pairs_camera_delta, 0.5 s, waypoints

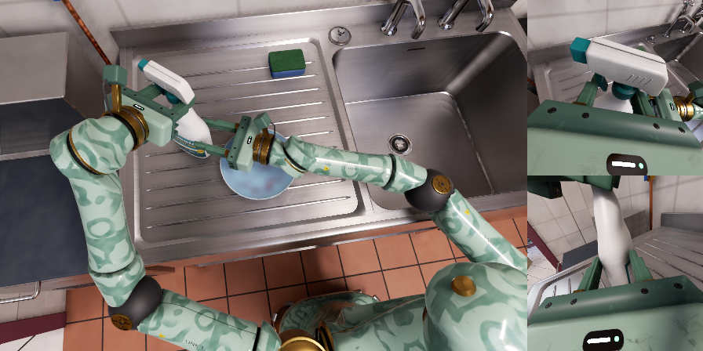R -130 -92 651, -96 -25 14, 28 -90 34, 48. L -168 -155 562, 36 -59 73, 89 46 -6, 52. Camera 1575, 2 -33 -94

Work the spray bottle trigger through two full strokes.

R: position x=-1 y=+0 z=+0 rotation rx=+0.1 ry=-0.2 rz=+0.1 grip=-8 | L: position x=-1 y=+1 z=-1 rotation rx=+0.2 ry=-0.3 rz=+0.0 grip=-16
